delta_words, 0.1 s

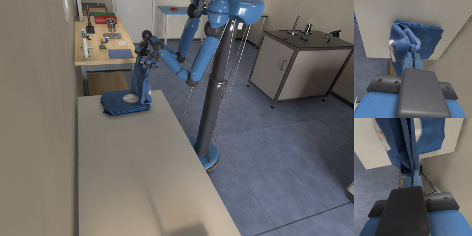R -235 751 1690, -29 95 -10, -86 -30 -40, 8. L -144 751 1496, -32 95 -2, -86 -30 -41, 8. Base. Camera 1061, 6 60 80, 99 -10 0

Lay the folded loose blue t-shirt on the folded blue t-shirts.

R left 11 down 2 near 5 tipaway 1 tipright 1 close 3 L left 11 down 2 near 5 tipright 1 close 3 B500500500
